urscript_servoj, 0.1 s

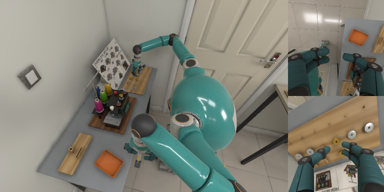R joints 100 86 -73 105 95 -82 -30, 506 -322 91, 0 0 -100, 29 96 0, 29, tips 0 -23 146, 12 22 147, -12 22 147. L joints 104 145 -47 130 -47 103 27, 233 412 313, 1 0 -100, 100 8 1, 30, tips 0 24 129, 12 -23 131, -12 -23 131. Torso joints 367. Base. Camera 179 618 918, 17 -64 -75, -95 -30 4
servoj([1.7491, 1.4961, -1.2729, 1.8379, 1.6652, -1.4358, -0.5174]) # right
rq_move(197) # right
set_thumb([0.000, -0.023, 0.146]) # right
set_index([0.012, 0.022, 0.147]) # right
set_middle([-0.012, 0.022, 0.147]) # right
servoj([1.8107, 2.5279, -0.8209, 2.2667, -0.8221, 1.7948, 0.4661]) # left
rq_move(195) # left
set_thumb([0.000, 0.024, 0.129]) # left
set_index([0.012, -0.023, 0.131]) # left
set_middle([-0.012, -0.023, 0.131]) # left
set_torso([0.367])
set_base([0.000, 0.000, 0.0000])

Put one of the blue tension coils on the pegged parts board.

rq_move(174) # right
set_thumb([0.000, -0.031, 0.148]) # right
set_index([0.012, 0.030, 0.149]) # right
set_middle([-0.012, 0.030, 0.149]) # right
set_index([0.012, -0.022, 0.131]) # left
set_middle([-0.012, -0.022, 0.131]) # left
